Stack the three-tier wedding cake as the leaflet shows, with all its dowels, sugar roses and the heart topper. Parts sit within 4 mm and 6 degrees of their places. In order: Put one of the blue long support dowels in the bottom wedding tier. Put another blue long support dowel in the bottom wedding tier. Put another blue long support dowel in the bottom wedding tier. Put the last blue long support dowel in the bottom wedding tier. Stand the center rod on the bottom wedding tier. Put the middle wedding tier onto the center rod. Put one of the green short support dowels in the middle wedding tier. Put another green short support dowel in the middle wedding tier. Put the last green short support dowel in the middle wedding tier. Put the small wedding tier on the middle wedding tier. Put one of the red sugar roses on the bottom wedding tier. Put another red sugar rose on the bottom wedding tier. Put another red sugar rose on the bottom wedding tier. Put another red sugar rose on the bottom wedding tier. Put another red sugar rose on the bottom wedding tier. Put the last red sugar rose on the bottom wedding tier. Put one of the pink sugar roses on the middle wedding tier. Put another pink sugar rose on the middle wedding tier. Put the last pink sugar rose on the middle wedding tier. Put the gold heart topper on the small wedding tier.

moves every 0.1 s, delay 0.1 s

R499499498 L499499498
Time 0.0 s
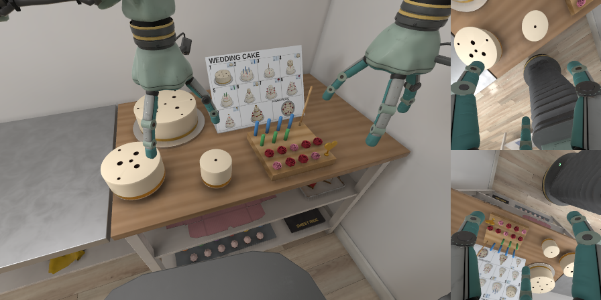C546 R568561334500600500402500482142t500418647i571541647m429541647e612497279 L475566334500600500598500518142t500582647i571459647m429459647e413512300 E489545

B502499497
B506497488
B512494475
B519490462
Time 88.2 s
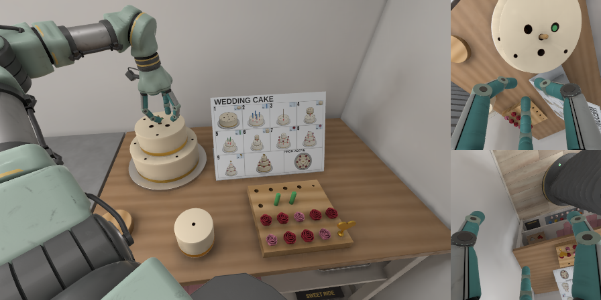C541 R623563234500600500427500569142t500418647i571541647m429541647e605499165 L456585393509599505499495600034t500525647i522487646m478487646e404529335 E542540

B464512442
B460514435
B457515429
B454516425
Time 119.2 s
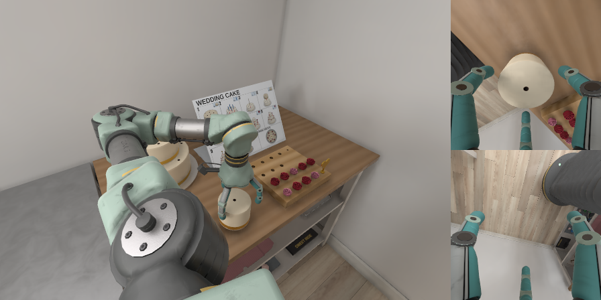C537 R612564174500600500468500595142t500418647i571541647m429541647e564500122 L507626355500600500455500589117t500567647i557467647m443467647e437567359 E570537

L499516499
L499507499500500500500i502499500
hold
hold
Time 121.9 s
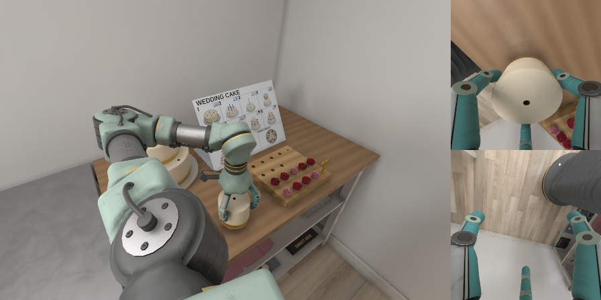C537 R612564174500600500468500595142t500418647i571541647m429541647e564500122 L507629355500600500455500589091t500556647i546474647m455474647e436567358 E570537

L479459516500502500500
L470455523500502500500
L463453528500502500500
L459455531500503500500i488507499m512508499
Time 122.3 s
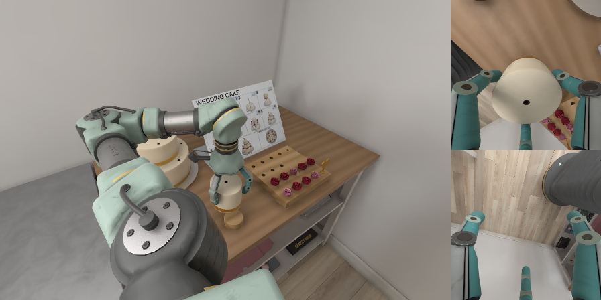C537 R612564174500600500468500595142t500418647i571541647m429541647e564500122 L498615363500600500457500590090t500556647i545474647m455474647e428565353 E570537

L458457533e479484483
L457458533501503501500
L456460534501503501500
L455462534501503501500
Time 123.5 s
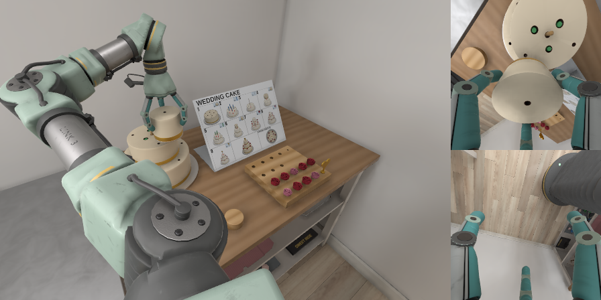C537 R612564174500600500468500595142t500418647i571541647m429541647e565500122 L453582401500600499466501594090t500556647i545475647m455476647e418541342 E570537

L454485534m512505499
L461493528501502500500
L473502519
L484509511
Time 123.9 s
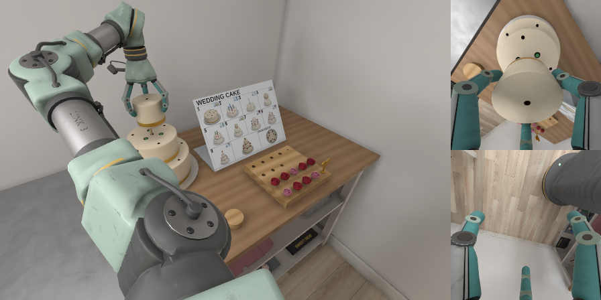C537 R612564174500600500468500595142t500418647i571541647m429541647e565500122 L438578413501600500469501595090t500556647i545475647m455475647e424534345 E570537

L492508504
hold
Lm511508498
hold
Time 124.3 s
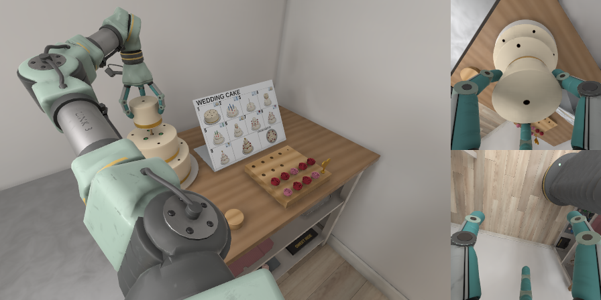C537 R612564174500600500468500595142t500418647i571541647m429541647e565500122 L435581415500600500469500595090t500556647i545475647m456474647e425535347 E570537

L500497498
hold
hold
L500497498
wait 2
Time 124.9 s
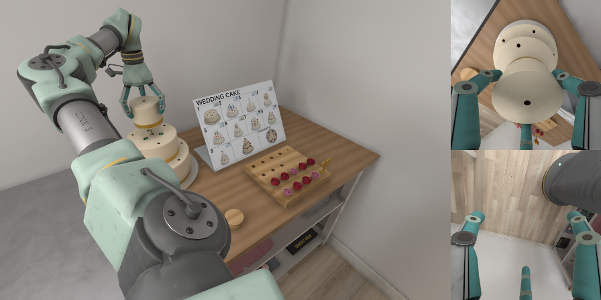C537 R612564174500600500468500595142t500418647i571541647m429541647e565500122 L435581415500600500469500595091t500556647i546475647m454475647e425535347 E570537

L500500496500501500500
L500503495
L500506495
L500507496
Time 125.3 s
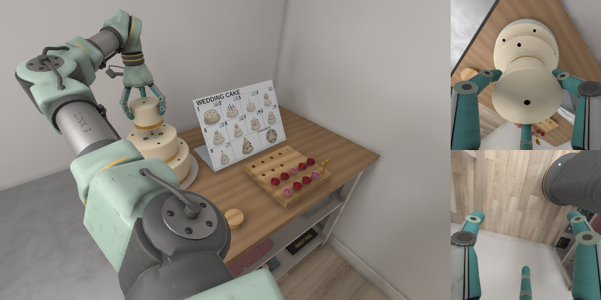C537 R612564174500600500468500595142t500418647i571541647m429541647e565500122 L435582414500600500470500595091t500556647i546475647m454475647e424536346 E570537

L500507497
L499507498e498510501
L499508498
L500509498m514507499
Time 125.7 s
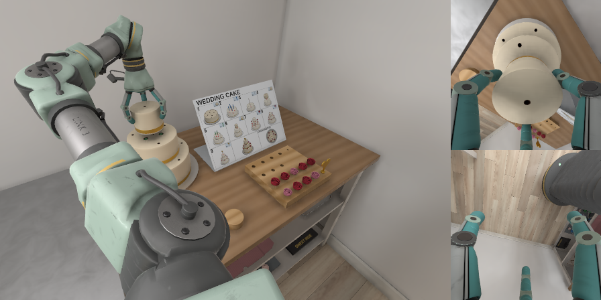C537 R612564174500600500468500595142t500418647i571541647m429541647e565500122 L435586414500600500470500595091t500556647i546475647m454475647e422539346 E570537

L500511498
L501512498
L501511498
L500510499
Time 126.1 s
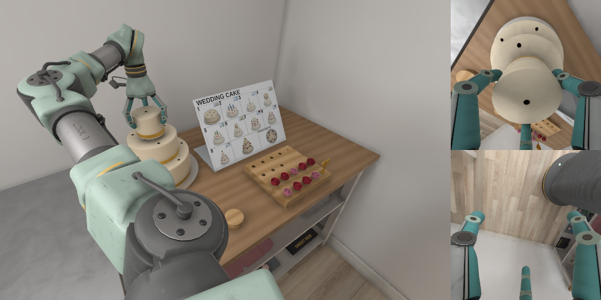C537 R612564174500600500468500595142t500418647i571541647m429541647e565500122 L436591414500600500470500595091t500556647i546475647m455474647e422543346 E570537

hold
L499501498
Lm511508499
hold
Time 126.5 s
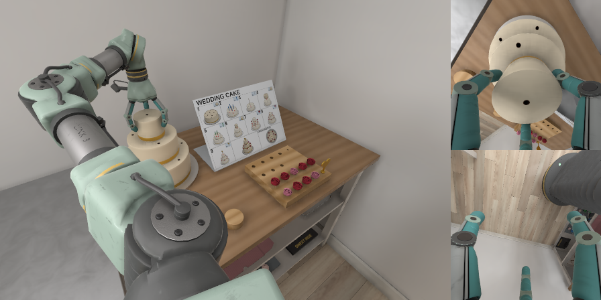C537 R612564174500600500468500595142t500418647i571541647m429541647e565500122 L436592414500600500470500595091t500556647i546475647m455474647e421544346 E570537

L499499499
L499500499t500493500i491505499m509506499
Lt500498500i497502500m503502500
Lt500501500i501500500m500499500
Lt500502500i502499500m498499500
Lt500503500i503499500m497498500
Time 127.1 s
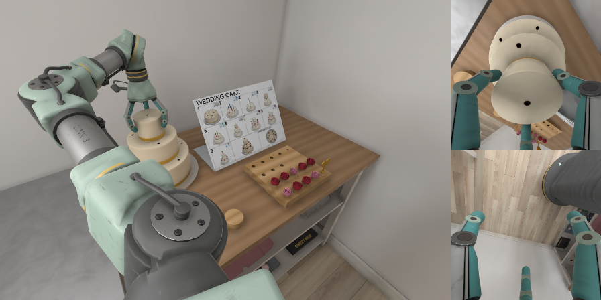C537 R612564174500600500468500595142t500418647i571541647m429541647e565500122 L435593414500600500470500595093t500557647i546474647m454474647e421544346 E570537

Lt500504500i504498500m496498500
Lt500511500i511494500m489493500
Lt500508500i510493500m489493500
hold
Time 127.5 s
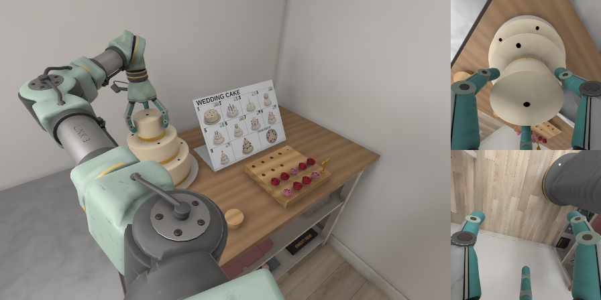C537 R612564174500600500468500595142t500418647i571541647m429541647e565500122 L435593414500600500470500595105t500563647i552471647m449471647e421544346 E570537

hold
hold
hold
L499497499
L500491499
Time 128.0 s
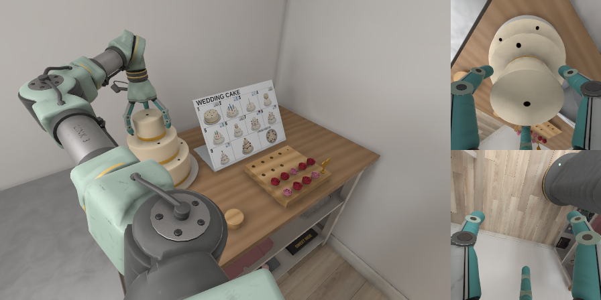C537 R612564174500600500468500595142t500418647i571541647m429541647e565500122 L435593414500600500470500595120t500568647i559466647m441466647e421544346 E570537

L500483499
L500475499
L499471498
L499471498
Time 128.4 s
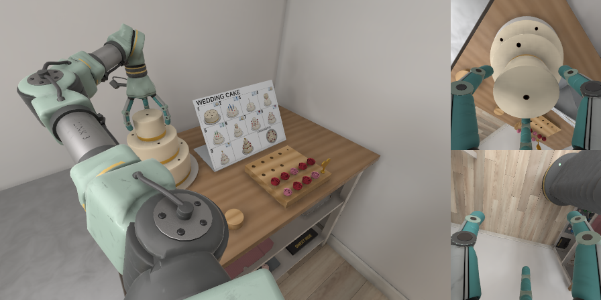C537 R612564174500600500468500595142t500418647i571541647m429541647e565500122 L436587414500600500470500595120t500568647i559466647m441466647e423539346 E570537

L499476498
L500484499
hold
hold
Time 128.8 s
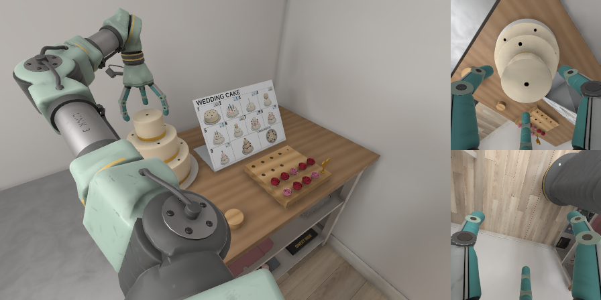C537 R612564174500600500468500595142t500418647i571541647m429541647e565500122 L435580414500600500470500595120t500568647i559466647m441466647e424535346 E570537

hold
hold
L499507498
L499515498
L499522498e494519500
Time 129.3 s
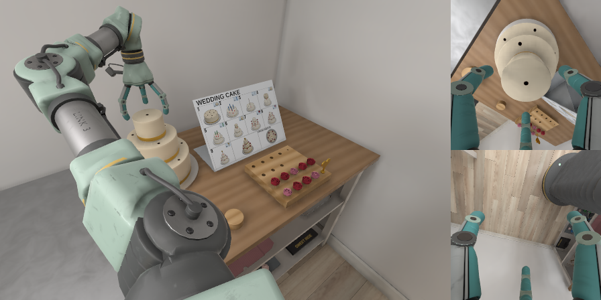C537 R612564174500600500468500595142t500418647i571541647m429541647e565500122 L436581414500600500470500595120t500568647i559466647m441466647e423536346 E570537

L499524499
L499524499
L499521499
L500514498
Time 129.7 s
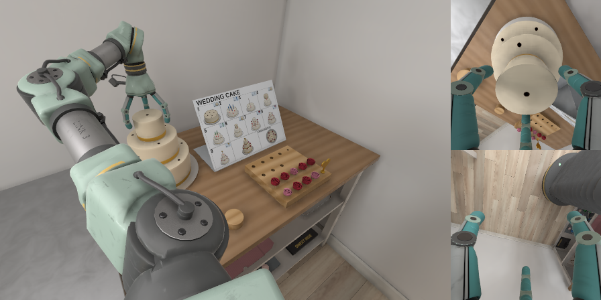C537 R612564174500600500468500595142t500418647i571541647m429541647e565500122 L435589414500600500470500595120t500568647i559466647m441466647e422542346 E570537

hold
hold
L499498499
hold
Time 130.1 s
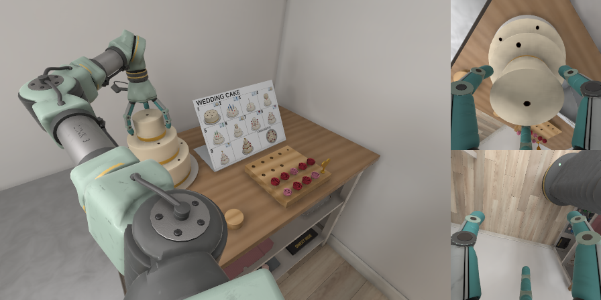C537 R612564174500600500468500595142t500418647i571541647m429541647e565500122 L436593414500600500470500595120t500568647i559466647m441466647e421544346 E570537

Lt500494500i497501500m503501500
Lt500493500i497502500m503502500
Li497502500m503502500
Lt500498500i497502500m503502500
Li497502500m504502500
Li496502500
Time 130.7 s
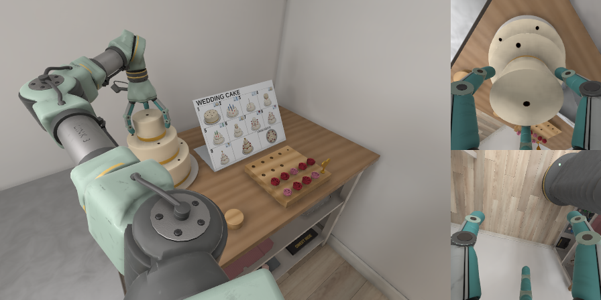C537 R612564174500600500468500595142t500418647i571541647m429541647e565500122 L436593414500600500470500595110t500561647i555468647m445468647e421544346 E570537

Lt500498500i496502500m504502500
Li496502500m504502500
Lt500497500i496502500m504502500
Lt500497500i496502500m504502500
Lt500497500i496502500m504502500
Lt500497500i496502500m504502500
Lt500502500i501500500m504502500
Lt500498500i496503500m504503500
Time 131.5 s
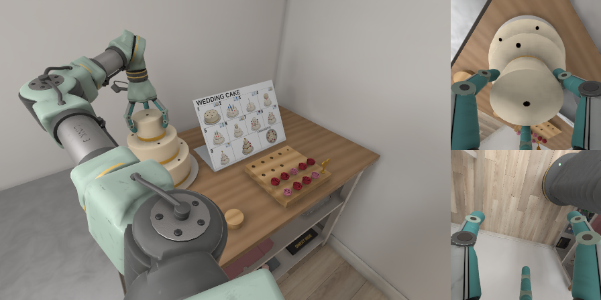C537 R612564174500600500468500595142t500418647i571541647m429541647e565500122 L436593414500600500470500595097t500559647i549472647m453472647e421544346 E570537

Lt500493500i490506500m509505500
Lt500489500i485508499m514508499
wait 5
L499496499
L499495499
L498495500
L498495500
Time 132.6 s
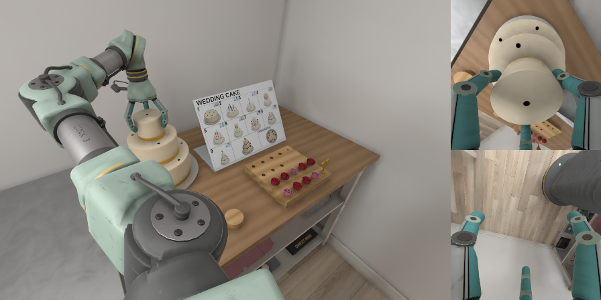C537 R612564174500600500468500595142t500418647i571541647m429541647e565500122 L435593414500600500470500595092t500557647i546473647m455474647e421544346 E570537

Li489508499m511507499
hold
L499499498
L499501499
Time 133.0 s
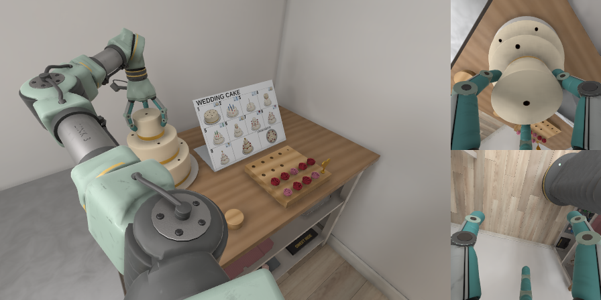C537 R612564174500600500468500595142t500418647i571541647m429541647e565500122 L435592414500600500470500595091t500556647i546474647m455474647e422543346 E570537

hold
hold
L500498498
hold
hold
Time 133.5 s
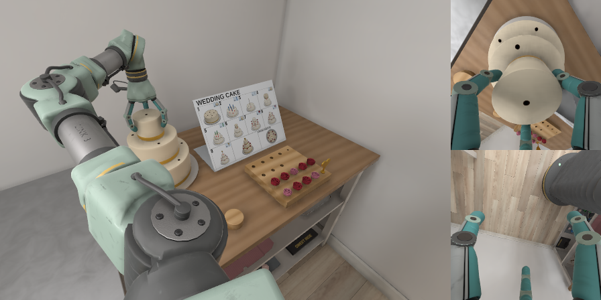C537 R612564174500600500468500595142t500418647i571541647m429541647e565500122 L435593415500600500470500595091t500556647i546475647m455474647e422544346 E570537

Lt500493499i492504499m508505499
Lt500498500i497501500m503502500
Lt500501500i501500500m499500500
Lt500503500i502499500m498499500
Lt500503500i503498500m497498500
Lt500504500i504498500m496498500
Lt500511500i511493500m489493500
Lt500509500m489494500
